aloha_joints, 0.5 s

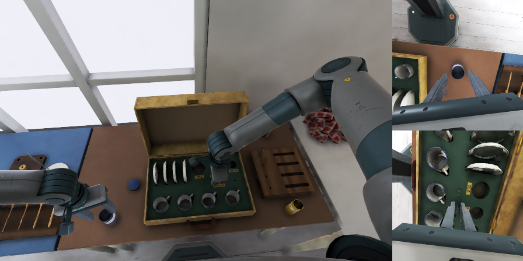R joints 80 25 -125 118 -121 61 15, 422 -106 74, 0 0 -100, 100 0 0, 17. L joints 69 63 -118 137 -133 68 -80, 325 308 102, 0 0 -100, -25 97 0, 64. Torso joints 845. Base. Head -5 53. Camera 129 -5 802, 60 -6 -80, -9 -100 0
[1.209, 1.102, -2.057, 2.388, -2.325, 1.185, -1.404, 0.50, 1.391, 0.428, -2.189, 2.059, -2.105, 1.068, 0.255, 0.13, 0.845, 0.000, 0.000, 0.000, -0.092, 0.920]

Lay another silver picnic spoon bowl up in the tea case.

[1.209, 1.103, -2.057, 2.389, -2.325, 1.185, -1.403, 0.50, 1.431, 0.440, -2.171, 2.106, -2.070, 1.093, 0.259, 0.13, 0.845, 0.000, 0.000, 0.000, -0.092, 0.919]
